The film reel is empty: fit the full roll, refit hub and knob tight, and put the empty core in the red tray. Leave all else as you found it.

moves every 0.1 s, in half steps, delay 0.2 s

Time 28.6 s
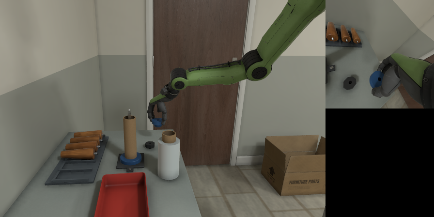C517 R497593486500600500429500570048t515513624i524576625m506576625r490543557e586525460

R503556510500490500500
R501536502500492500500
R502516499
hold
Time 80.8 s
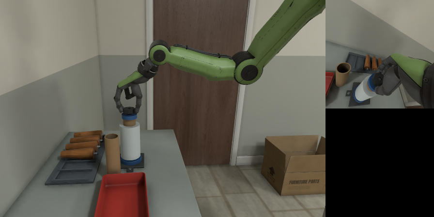C517 R471560439498600496406500535040t508519624i525572626m507576625r489543556e568524438

R483494453500484500500t505492500i499510499m499506500r500500506
R474518432502472499500i499503500r500499506
R470534419505466497500t502499500i499499500
R467544414504464500500r500499503
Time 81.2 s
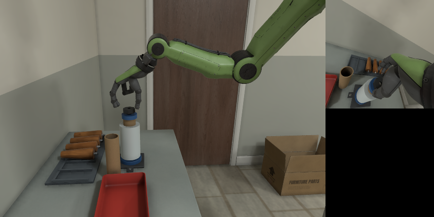C517 R469557432499600497404500528063t513509624i524586625m507586625r490542562e565523433

R470546419504468500500
R478540439503478501500
R484530461501488502500
R494518480
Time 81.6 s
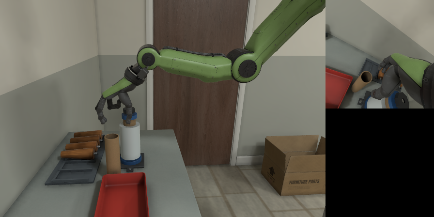C517 R462566415501600500400501503063t515508624i523586625m507585625r490540566e559519423

R499506494500498500500
hold
hold
R503514496t500505500i500495500m500496500
